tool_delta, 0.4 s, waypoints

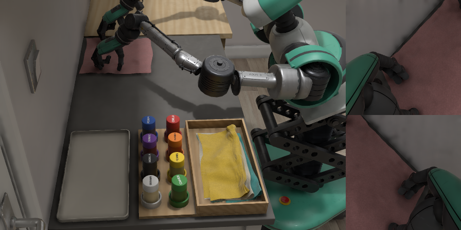R -218 846 1518, -3 100 -1, -97 -3 -25, 49, tips 15 15 124, 23 79 126, 6 79 126, -10 40 66, -21 39 59. L -211 846 1324, -3 100 0, 98 3 -19, 50, tips 15 -14 125, 24 -79 126, 6 -79 125, -10 -40 66, -21 -39 60. Base. Camera 863, 1 63 78, 100 -1 0

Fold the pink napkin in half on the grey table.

R500500504500500500501t500500500i500499500m500500500r500500500l501500499 L500501506500500500501t500500500i500501500m500500500r500500499l500500500 B500500500
